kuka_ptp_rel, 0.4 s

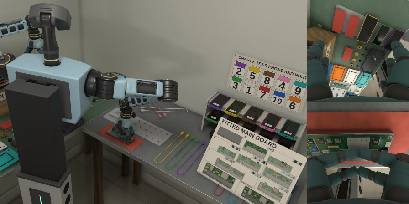R joints 78 65 -123 122 -113 58 -6, 288 -238 870, -13 5 -99, -35 -94 0, 0, tips 19 -6 108, 19 7 109, -19 6 109, -19 -7 109. L joints 116 73 -102 113 102 -98 130, 418 320 1177, 0 0 -100, 0 -100 0, 112, tips 19 66 131, 19 -66 131, -19 -66 131, -19 66 131. Torso joints 821. Base. Camera -1015 -670 1982, 83 18 -53, 25 -96 7

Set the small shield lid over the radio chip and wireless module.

R: PTP_REL {A1 0.51, A2 -0.53, A3 1.38, A4 0.11, A5 0.94, A6 1.09, A7 4.02}
R: GRIP(17.2)
R: SET_thumb({thumb_x 0.0, thumb_y -13.4, thumb_z 1.4})
R: SET_index({index_x 0.0, index_y 13.8, index_z 1.6})
R: SET_middle({middle_x 0.0, middle_y 15.1, middle_z 1.5})
R: SET_ring({ring_x 0.0, ring_y -14.2, ring_z 1.1})
